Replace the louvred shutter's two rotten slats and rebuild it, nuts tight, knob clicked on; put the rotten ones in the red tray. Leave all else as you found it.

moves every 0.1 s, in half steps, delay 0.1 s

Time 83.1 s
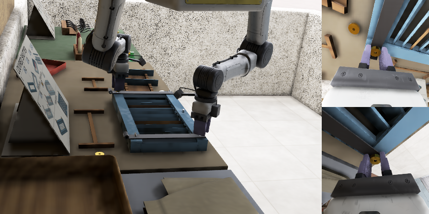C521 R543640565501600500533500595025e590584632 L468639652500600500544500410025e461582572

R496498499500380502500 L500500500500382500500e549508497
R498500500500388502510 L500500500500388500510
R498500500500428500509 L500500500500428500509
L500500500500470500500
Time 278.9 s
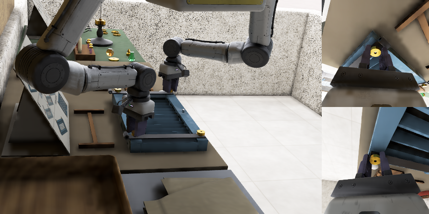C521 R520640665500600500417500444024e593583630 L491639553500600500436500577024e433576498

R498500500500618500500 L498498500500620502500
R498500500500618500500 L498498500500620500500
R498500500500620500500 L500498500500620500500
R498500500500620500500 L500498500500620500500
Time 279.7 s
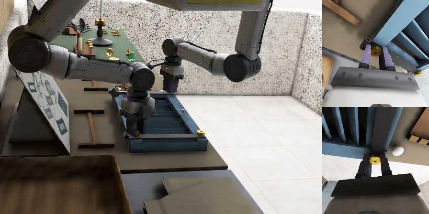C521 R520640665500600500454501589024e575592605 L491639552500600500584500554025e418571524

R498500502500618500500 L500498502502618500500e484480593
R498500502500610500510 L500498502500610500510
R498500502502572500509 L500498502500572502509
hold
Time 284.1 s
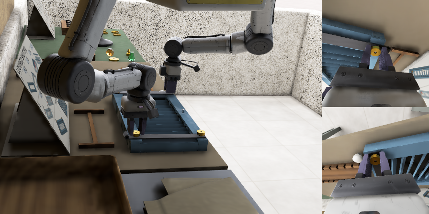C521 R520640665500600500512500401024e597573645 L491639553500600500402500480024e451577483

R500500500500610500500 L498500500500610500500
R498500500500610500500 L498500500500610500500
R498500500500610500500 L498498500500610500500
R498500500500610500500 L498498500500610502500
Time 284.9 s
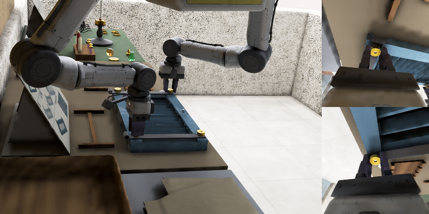C521 R520640665500600500401500488024e591586625 L491639552500600500480500598024e428575504

R498498502500610500500 L498498502500610502500
R500498502500600500500 L498498502500600500500
R500498502500588500500e466512457 L498498502500588500500
R500498502500578500500 L498498502500578500500
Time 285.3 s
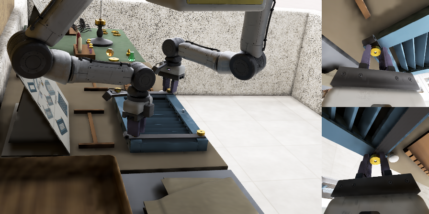C521 R520640665500600500423500564024e581591611 L491639552500600500557500582024e420573518

R500498502500572500500 L500498502500572500500
R498498502500566500500 L500498502502566500500
R498498502500562500500 L500498502502562500500
R498498502500556500500 L500498502500556500500
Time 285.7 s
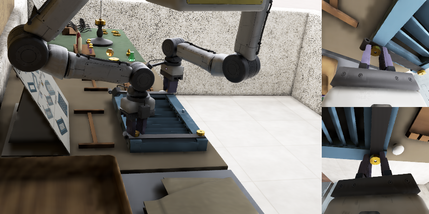C521 R520640665500600500455500590024e576592605 L491639552500600500585500552024e418571524

R498498502500548500500e477500481 L500498502500548500500
R498498502500530502500 L500498502500530500500
hold
L502498500500506500500
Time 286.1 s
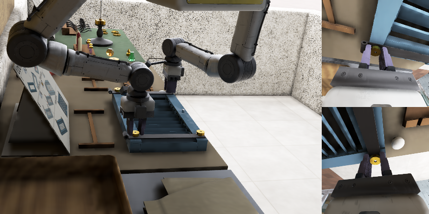C521 R520640665500600500480500598024e571592601 L491639552500600500596500529024e416570529

R498500502500504500500
hold
R500500502500504500512 L502498500500504500512
hold
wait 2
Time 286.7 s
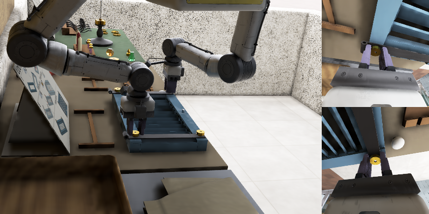C521 R520640665500600500481500598030e571592601 L491639552500600500596500529025e416570529

R500500498
hold
R498496500 L498496502
R500476502 L498474502
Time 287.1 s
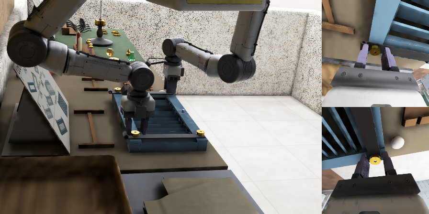C521 R520640665500600500482500598036e571592601 L491639552500600500596500527036e416570530

R497456506500496500510 L495450507500496500500
R487450524500472500500 L482442519500470500500
R475458546500448500500 L469450535500440500514
R472478560500430500500 L456464551500412500500
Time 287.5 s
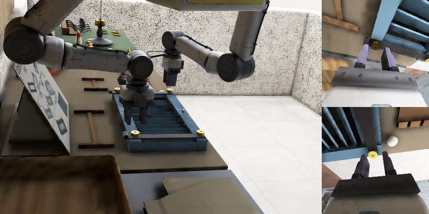C521 R518632668500600500469500595041e571592604 L489629555500600500592500540036e414568529

R473504554500428500500 L448474559500396500500
R480532539500452500500 L444480560500388500500
R487548524 L441480562500388500500e493492482
R492552511 L441480564500388500500
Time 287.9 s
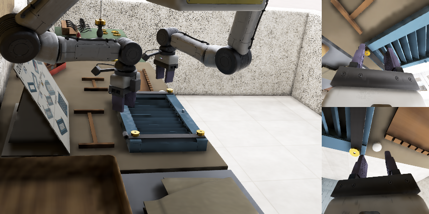C521 R513635678500600500435500576046e570589618 L478624567500600500541500591050e411565522

R497544504 L441480566500388500500
R500526500 L443480564500388500500
L443480564500388500500
L445480563500392500500
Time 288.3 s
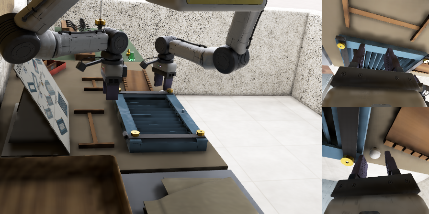C521 R513642679500600500435500576046e568589620 L466620580500600500463500593050e411565520

L448482557500400502500
L461486543500422502500
L474490530500446500500
L487496516502474500500
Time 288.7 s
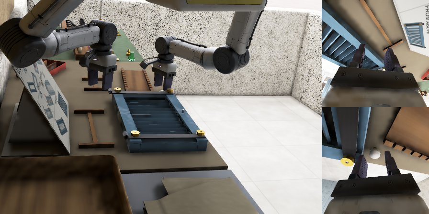C521 R513642679500600500435500576046e569589619 L457616591500600499415500552050e414568521

hold
hold
L502500498500500500500
hold
L500500500
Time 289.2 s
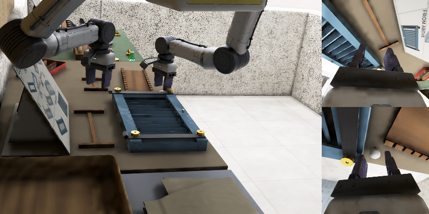C521 R513642679500600500435500576046e569589619 L456616592500600500411500546050e414568521

hold
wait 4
R500500500500484500495e512496512
R500498500500466500500
R502498502500444500500
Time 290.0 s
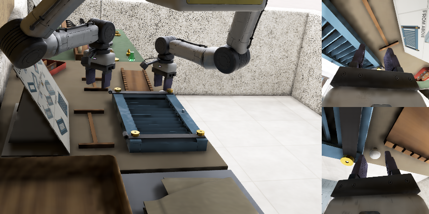C521 R513642679500600500430500571046e569588620 L456616592500600500411500546050e415568521

R500498500500428500500
R502498498500422500500
R502498498500426500500
R502498500500442500500
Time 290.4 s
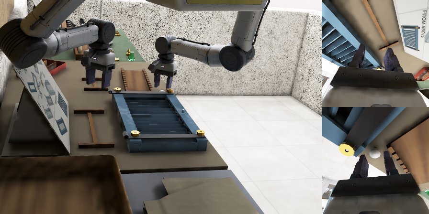C521 R513642679500600500404500529041e575587626 L456616592500600500411500546050e415568521

R500500500500460500500
R500500498498480500500
R500500498
hold
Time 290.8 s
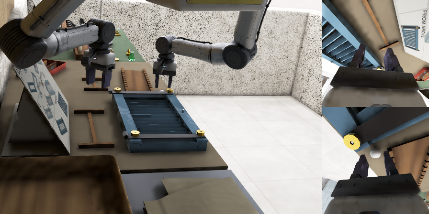C521 R513641678500600500400500504041e578585629 L456616592500600500411500546050e415568521

L500500502
R500504500
R500516500
R500530502
R500536500
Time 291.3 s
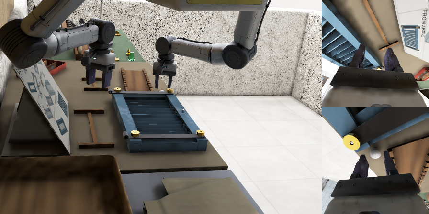C521 R513643679500600500400500505041e577585629 L456616592500600500411500546050e415568522

R500536500502500502500
R500532500
R500526500500500500500
R500514500
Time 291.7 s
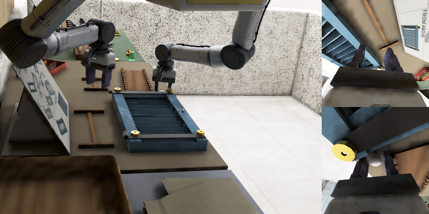C521 R513650679500600500400500505041e575586629 L456616592500600500411500546050e415568522

hold
hold
R500500500500500500460
hold
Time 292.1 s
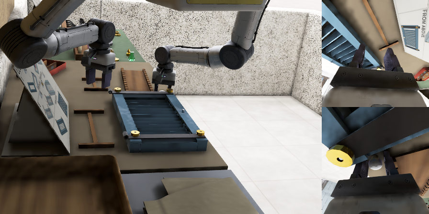C521 R513652679500600500400500505041e575586629 L456616592500600500411500546050e415568522

hold
hold
hold
hold
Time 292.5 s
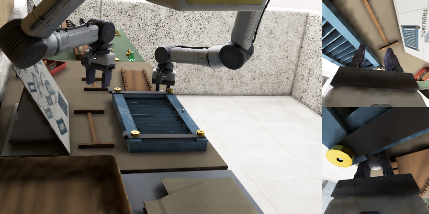C521 R513652679500600500400500505028e574585629 L456616592500600500411500546050e415568522

hold
hold
R500478500
R500452500
R502418500
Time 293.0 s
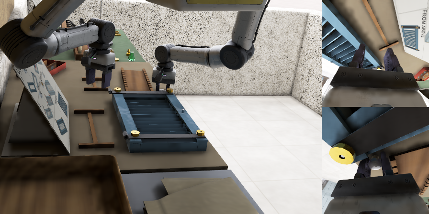C521 R513649678500600500400500505028e575586629 L456616592500600500411500546050e415568522

R504402491500496500500e531496510
R513414456500480500500
R524444417498460500500
R534476386498446500500
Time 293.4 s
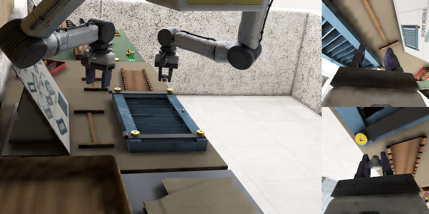C521 R515631673500600501400500496028e582585629 L456616593500600500411500546050e415568522

R536494377498442500500
R537502373500440498500
R535502372500440498500
R537502373498440500500
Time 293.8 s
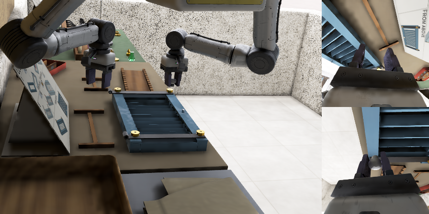C521 R522629649500600501410500456028e597586621 L456616592500600500411500546050e415568522

R536502375498440500500
R534502384498442500500
R527504399498446500500
R520512426498462500500
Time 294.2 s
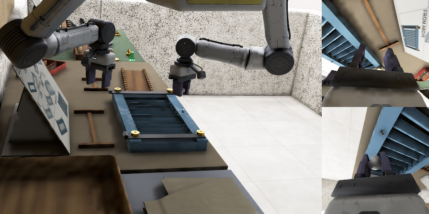C521 R529630624500600500435500424028e609584616 L456616592500600500411500546050e415568522

R513522452500478500500 L500500500
R507530473e507498495
R502532488
R500522498
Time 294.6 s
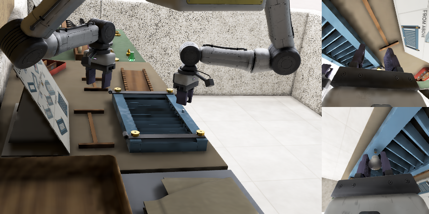C521 R531635615500600500447500415028e613582614 L456616592500600500411500546050e415568522

hold
hold
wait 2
R502502500
R502506500
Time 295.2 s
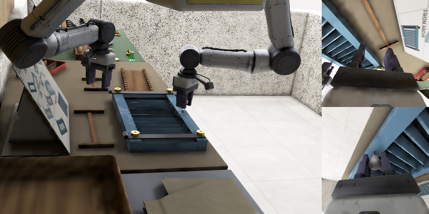C521 R531636615500600500447500415028e613583614 L456616592500600500411500546050e415568522

R502508500
R500508500
R498510498
R500512498
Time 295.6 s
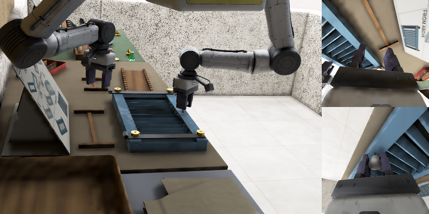C521 R532638615500600500447500415028e613583613 L456616592500600500411500546050e415568522

R500512500
R500512502
R500512500
R500510500
